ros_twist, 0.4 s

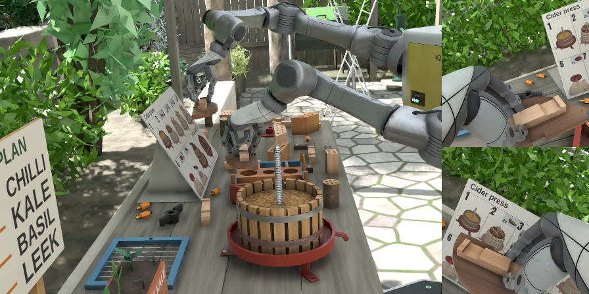R 705 -340 261, 6 21 -98, 92 -39 -3, 16, tips 16 33 134, 26 66 136, 7 66 134, -11 46 60. L 739 42 203, -5 -30 -95, -93 36 -7, 16, tips 16 -34 134, 26 -67 136, 7 -67 134, -11 -46 60. Base. Camera 1231 1213 602, -33 -90 -29, -93 37 -7

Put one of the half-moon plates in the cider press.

right_twist: {linear: {x: -0.001, y: 0.000, z: 0.001}, angular: {x: -0.01, y: 0.00, z: 0.00}}
right_gripper: {position: 0.001}
right_thumb: {thumb_x: 0.000, thumb_y: -0.005, thumb_z: 0.001}
right_index: {index_x: 0.000, index_y: 0.000, index_z: 0.000}
right_middle: {middle_x: 0.000, middle_y: 0.000, middle_z: 0.003}
right_ring: {ring_x: 0.000, ring_y: 0.000, ring_z: 0.000}
left_twist: {linear: {x: -0.001, y: 0.000, z: 0.001}, angular: {x: 0.00, y: 0.00, z: 0.00}}
left_gripper: {position: 0.001}
left_thumb: {thumb_x: -0.003, thumb_y: 0.003, thumb_z: 0.003}
left_index: {index_x: 0.000, index_y: 0.000, index_z: 0.000}
left_middle: {middle_x: -0.001, middle_y: -0.002, middle_z: 0.002}
left_ring: {ring_x: 0.000, ring_y: 0.000, ring_z: 0.000}
cmd_vel: {linear: {x: 0.035, y: 0.088}, angular: {z: 0.090}}
